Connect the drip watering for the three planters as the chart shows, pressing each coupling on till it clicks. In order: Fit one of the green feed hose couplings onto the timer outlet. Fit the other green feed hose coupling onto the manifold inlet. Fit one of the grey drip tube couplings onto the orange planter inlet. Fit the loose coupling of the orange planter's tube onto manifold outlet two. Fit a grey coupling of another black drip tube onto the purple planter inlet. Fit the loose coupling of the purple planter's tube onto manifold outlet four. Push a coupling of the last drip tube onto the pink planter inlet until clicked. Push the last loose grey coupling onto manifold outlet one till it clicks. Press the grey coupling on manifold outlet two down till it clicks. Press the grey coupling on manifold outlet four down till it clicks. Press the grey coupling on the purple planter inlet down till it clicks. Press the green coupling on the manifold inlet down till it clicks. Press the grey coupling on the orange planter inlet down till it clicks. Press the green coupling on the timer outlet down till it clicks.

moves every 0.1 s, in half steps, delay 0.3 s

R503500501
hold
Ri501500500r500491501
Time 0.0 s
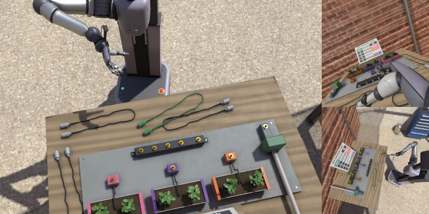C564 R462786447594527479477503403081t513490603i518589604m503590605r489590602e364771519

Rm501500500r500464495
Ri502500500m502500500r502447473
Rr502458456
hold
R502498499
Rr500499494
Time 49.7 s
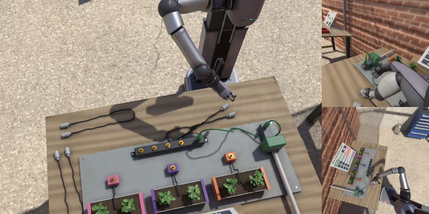C564 R583810422547584528551500414036t512515605i520564605m506564606r492534555e512739483

R486620503501488502500
R489622504499488503500
R491616504498490501500
R494602502498490501500
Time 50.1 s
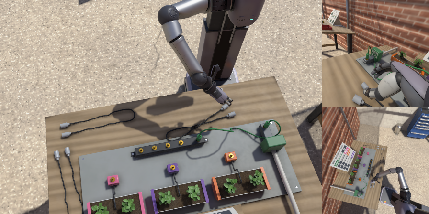C564 R581823423546583530555500417036t512515605i520564605m506564606r492534555e512747480

R496584501
R499556503
R501530502500498500500
hold
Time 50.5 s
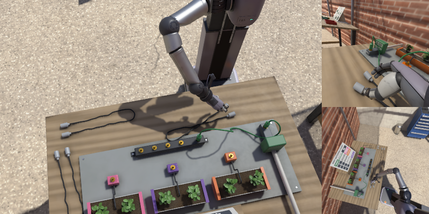C564 R579840423544584533560500420036t512515605i520564605m506564606r492534555e513758476

hold
hold
hold
R516512509503500497500
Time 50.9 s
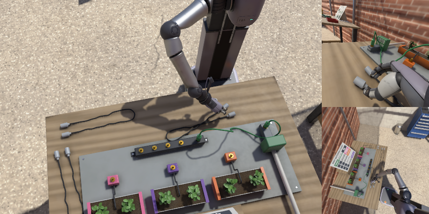C564 R579846423543584533561500421036t512515605i520564605m506564606r492534555e514763474

R528528517506500493500
R536544523509500490500
R536552521509500490500
R527544515
R517532511502500495500
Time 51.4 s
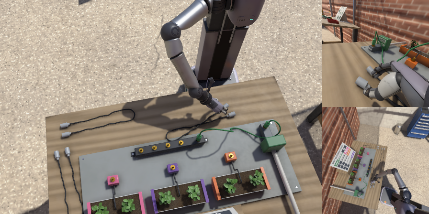C564 R581848424545582535561500421036t512515605i520564605m506564606r492534555e515764473

hold
hold
R503502503
Rt500505500i500495500m500495500
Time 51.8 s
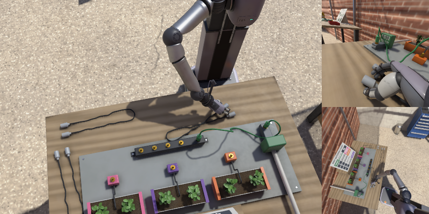C564 R585854426548579537561500421036t512515605i520564605m506564605r492534555e517771472

hold
Rt500505500i500495500m500494500
Rt500505500i500494500m500494500
Rt500504500i500495500m500494500
